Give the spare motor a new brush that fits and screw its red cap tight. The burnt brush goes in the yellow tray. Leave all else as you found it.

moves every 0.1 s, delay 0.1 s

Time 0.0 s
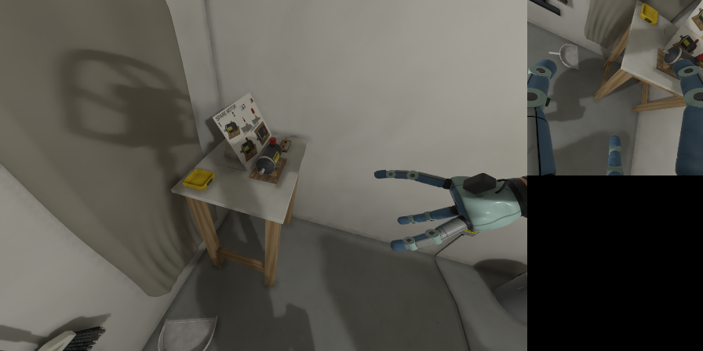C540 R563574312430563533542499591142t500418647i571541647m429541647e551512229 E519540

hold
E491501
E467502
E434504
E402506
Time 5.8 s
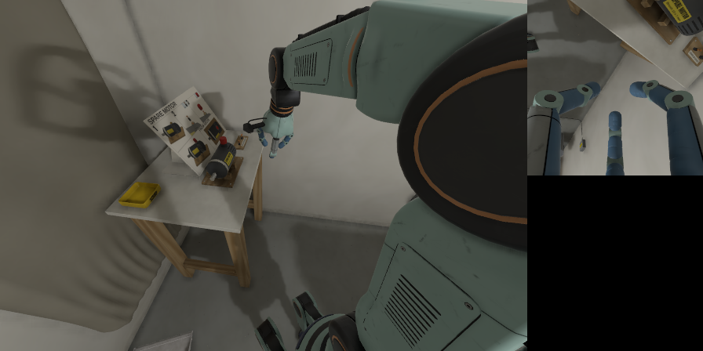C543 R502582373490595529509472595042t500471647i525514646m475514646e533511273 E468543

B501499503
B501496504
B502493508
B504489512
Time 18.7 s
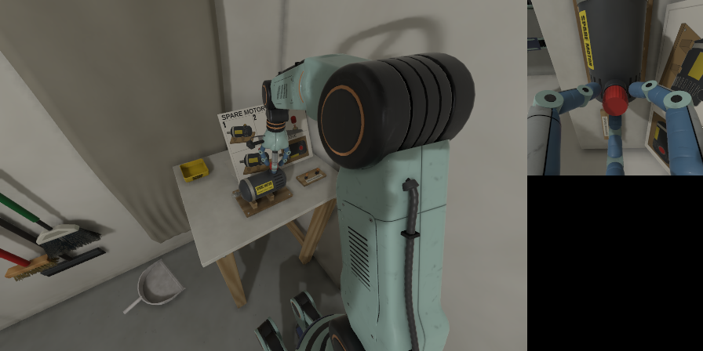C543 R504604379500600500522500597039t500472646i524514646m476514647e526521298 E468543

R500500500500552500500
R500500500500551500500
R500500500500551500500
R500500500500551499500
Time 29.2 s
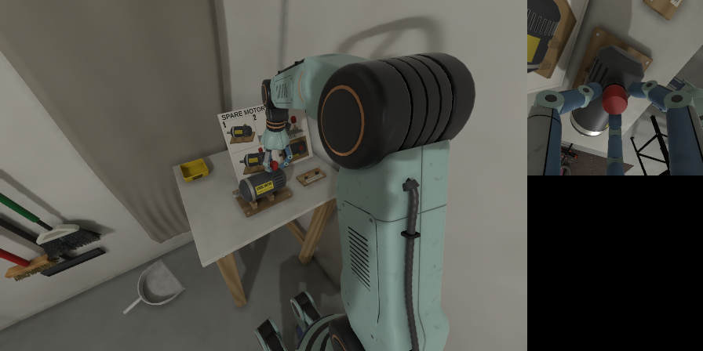C543 R504604379500600500548500412038t500474646i524514646m477513646e526521298 E468543

R500501500501499500500m504498500
Rt500504500i496498500m504498500
R500500500500499500500i496498500m504498500
R500500500500497500500t500501500i496498500m504498500
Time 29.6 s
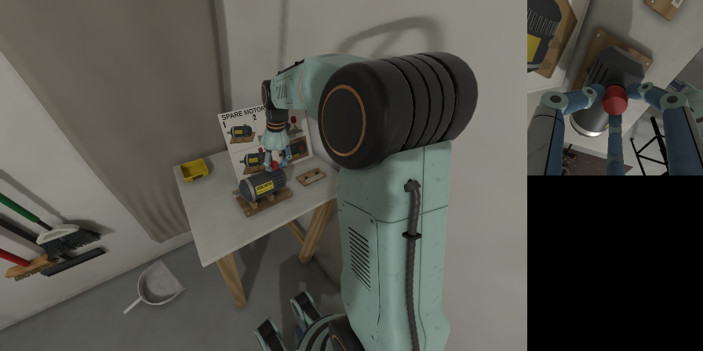C543 R504604379500600501549501413028t500478646i519511646m481511647e526521298 E468543

R500500500500490500500i500499500m500499500
R500500500500481500500t500512495i485491492m515491492
R500500500499467500500t500525487i472483480m529484479
R500500500499455500500t500532480i463478468m538480468
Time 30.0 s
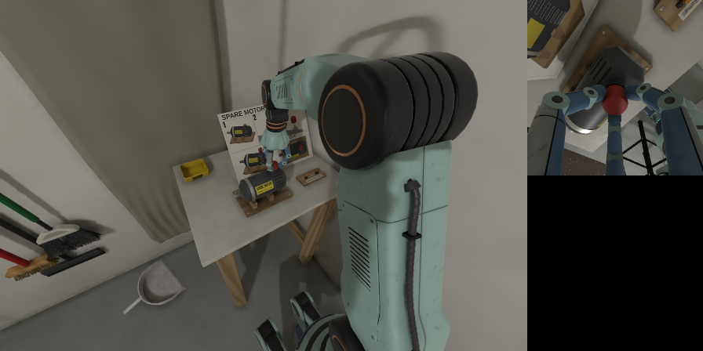C543 R504604379500600500573500431023t500480646i517511646m483509646e526521298 E468543

R500500500500450500500i465478470
R500499500500450500500m536480470
R501499500499450500500t500529482
R501499500499449501500
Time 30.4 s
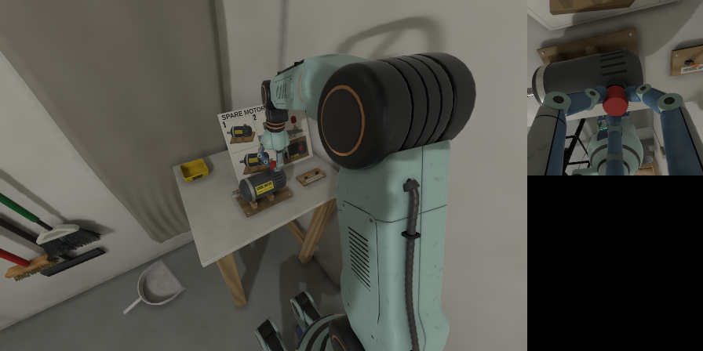C543 R504604379500600500600500500022t500481645i516511645m483509645e526521298 E468543

R500499500500449501500
R500499500500449500500i466477471m537481470
R500499500500449500500
R500499500500449500500
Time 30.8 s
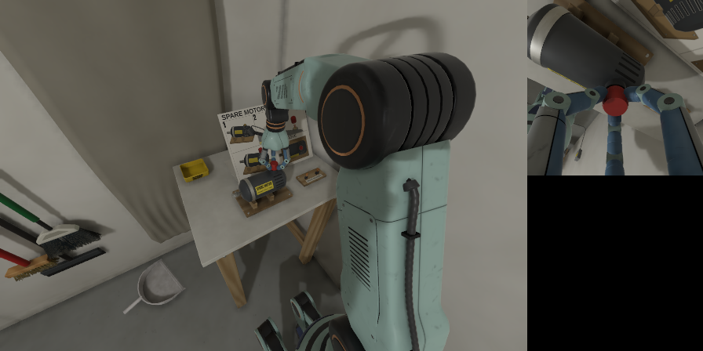C543 R504604379500600500570500571022t500481645i516511645m483509645e526521298 E468543

R500499500500450500500
R500499500499449500500
R500499500499449500500
R500499500500449500500
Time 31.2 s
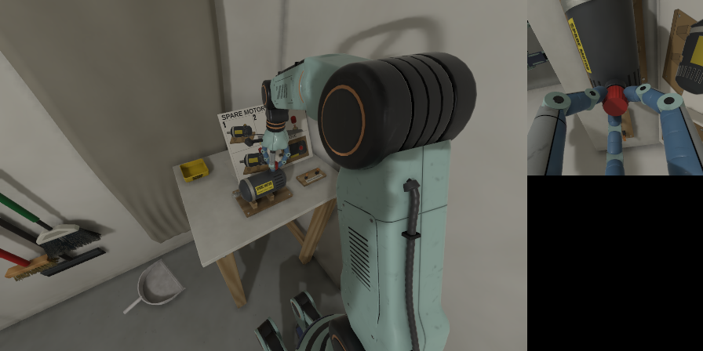C543 R504604379500600500502500600022t500481645i516511645m484509645e526521298 E468543

R500499499500449500500
R500499499499449500500
R500499500499448500500
R500499499499449500500
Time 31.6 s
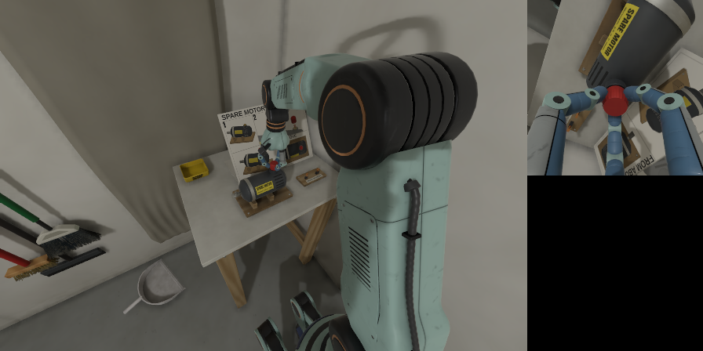C543 R504604379500600500431500572022t500481645i516511645m484509645e526521298 E468543

R500499499500449500500
R500499499500449500500i466476470m537482469
R500499499499449500500
R500499499499449500500
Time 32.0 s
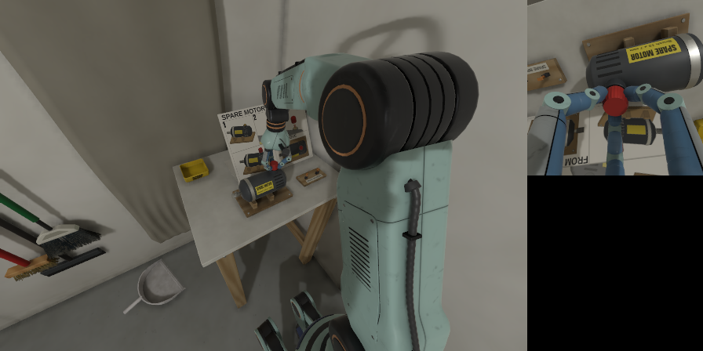C543 R504604379500600500400500503022t500481645i516510645m484509645e526521298 E468543

R500499499500450500500
R500499499500449500500
R500499499500448500500
R500499499500449500500
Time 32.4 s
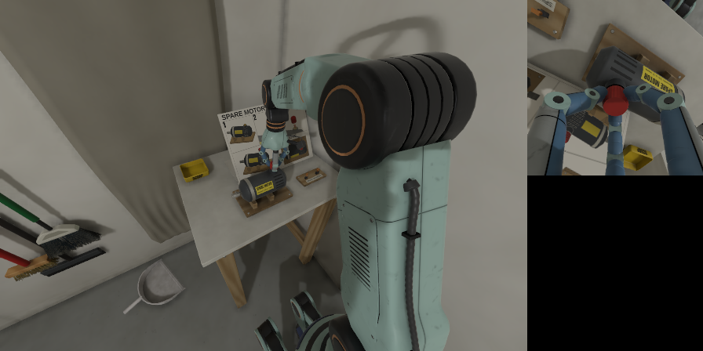C543 R504604379500600501426500432022t500481645i517510645m484509645e526521298 E468543

R500499499499449500500
R501499499499451500500
R501499499500459500500
R501499499500470500500
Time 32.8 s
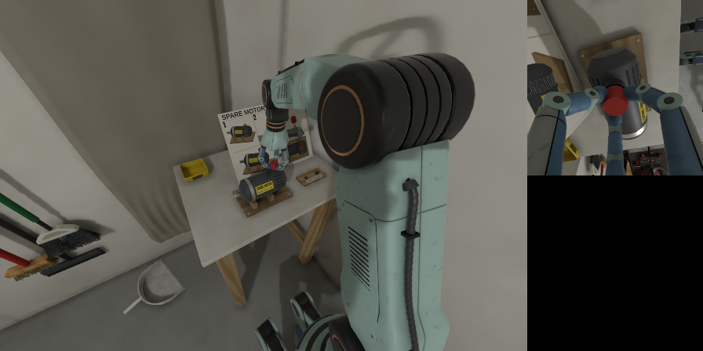C543 R504604379500600500488500401022t500481645i517510645m484509645e526521298 E468543

R501499499500483500500
hold
hold
Rt500523488i473481480m530485480
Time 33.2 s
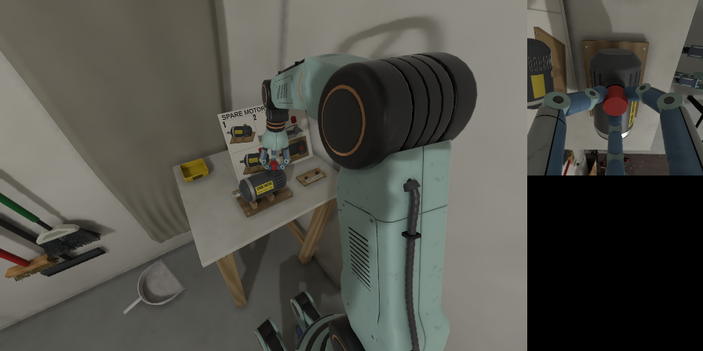C543 R504604379500600500504500400022t500481645i517510645m484509645e526521298 E468543

R501499499500503500500t500508497i490493495m511495495
R501499499500511500500t500499500i501500500m499500500
R501499500500521500500t500497500i502502500m498501500
R501500500500535500500t500496500i503502500m497502500
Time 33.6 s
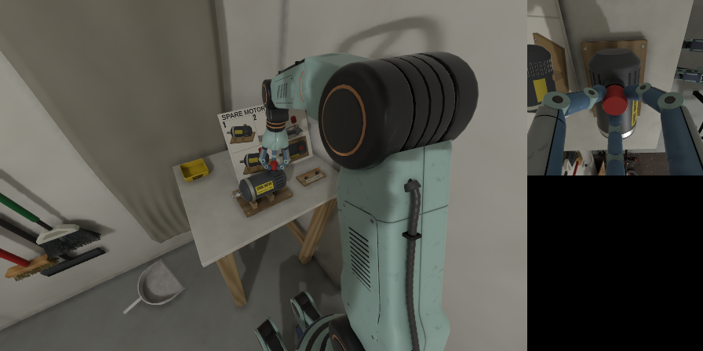C543 R504604379500600500487500401027t500478646i519511646m482510646e526521298 E468543

R500500500500546500500t500497499
R500500500500550500500i502501500m498500499
R500500500500550500500m498501500
R500500500500551499500t500499500i502501500m497501500
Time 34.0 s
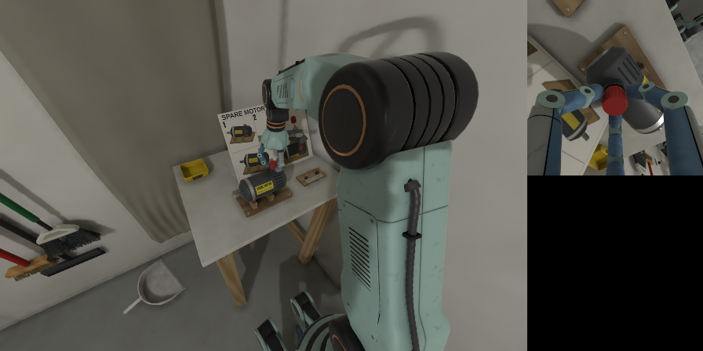C543 R504604379500600501425500434032t500475645i521512646m480512645e526521298 E468543

R500500500500552499500t500498501m497502501
R500500500500551500500i502501501
R500500500500550500500t500498501
R500500500500550500500
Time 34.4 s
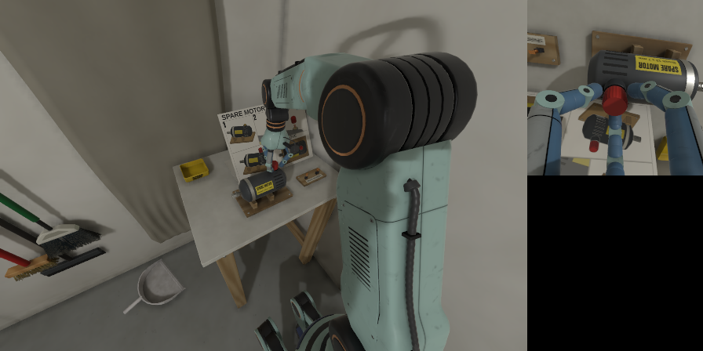C543 R504604379500600500401500515038t500473646i523513647m477513646e526521298 E468543

R500500500501551500500
R500500500501552500500m499500500
R500500500500551500500
R500500500500551500500
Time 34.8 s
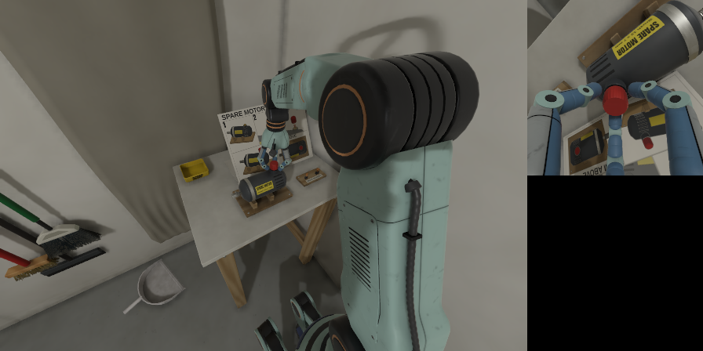C543 R504604379500600500433500574038t500473646i523513647m476514646e526521298 E468543

R500500500500551500500
R500500500500551500500
R500500500500552500500
R500500500500551500500
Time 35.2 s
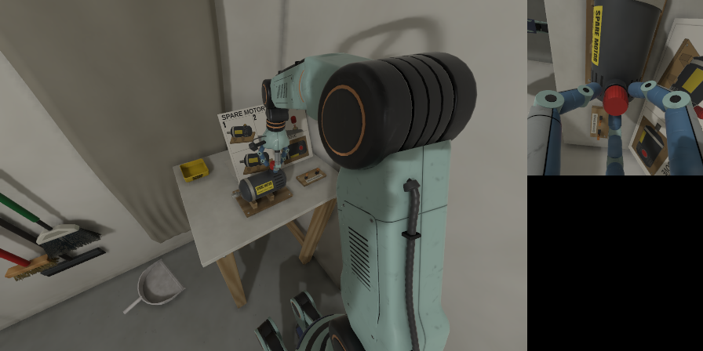C543 R504604379500600500505500600038t500473646i523513647m476513646e526521298 E468543

R500500500501550500500
R500500500501551500500
R500500500500551500500
R500500500500551500500
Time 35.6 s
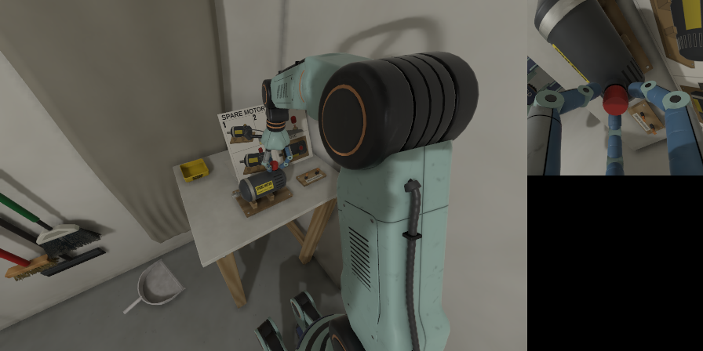C543 R504604379500600500580500560038t500473646i523513647m476513646e526521298 E468543

R500500500500550500500
R500500500500550500500
R500500500500551499500
R500500500500551499500
